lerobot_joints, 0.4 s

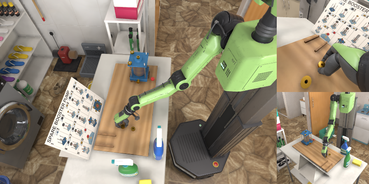R joints 27 -6 47 -37 5, 617 -67 37, 0 15 -99, 100 -3 0, 11, tips 16 27 124, 15 63 125, 7 44 68, -10 40 59. Torso joints 909. Base. Camera 532 426 1169, -5 -54 -84, -98 19 -7
{"j1.pos": 26.7, "j2.pos": -6.3, "j3.pos": 47.3, "j4.pos": -36.7, "j5.pos": 5.4, "grip.pos": 12, "thumb_x.pos": 15.5, "thumb_y.pos": 27.2, "thumb_z.pos": 124.2, "index_x.pos": 15.2, "index_y.pos": 63.3, "index_z.pos": 125.3, "middle_x.pos": 6.8, "middle_y.pos": 44.0, "middle_z.pos": 67.7, "ring_x.pos": -9.8, "ring_y.pos": 40.2, "ring_z.pos": 59.1, "t1.pos": 908.7, "forward.pos": 0.0, "left.pos": 0.0, "turn_left.pos": 0.0}

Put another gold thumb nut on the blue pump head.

{"j1.pos": 21.8, "j2.pos": -2.0, "j3.pos": 62.5, "j4.pos": -49.7, "j5.pos": 13.9, "grip.pos": 0, "thumb_x.pos": 15.5, "thumb_y.pos": 32.2, "thumb_z.pos": 123.2, "index_x.pos": 16.2, "index_y.pos": 59.3, "index_z.pos": 124.3, "middle_x.pos": 6.8, "middle_y.pos": 44.0, "middle_z.pos": 65.4, "ring_x.pos": -9.8, "ring_y.pos": 42.0, "ring_z.pos": 58.5, "t1.pos": 908.7, "forward.pos": 0.0, "left.pos": 0.0, "turn_left.pos": 0.0}
